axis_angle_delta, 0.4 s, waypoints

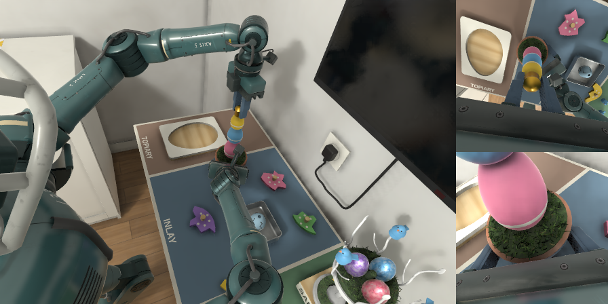R 550 225 29, 48 66 -57, 81 -58 0, 95. L 555 232 255, 0 1 -100, 1 -100 -1, 26. Base. Camera 227 -232 689, 38 57 -73, 89 -45 11

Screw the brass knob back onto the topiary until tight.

right position: 0.0 0.0 0.0; rotation: -0.10 0.99 -0.01 0.3; gripper: 8.5
left position: 0.0 0.0 -0.2; rotation: -0.64 0.77 0.00 0.5; gripper: 3.9
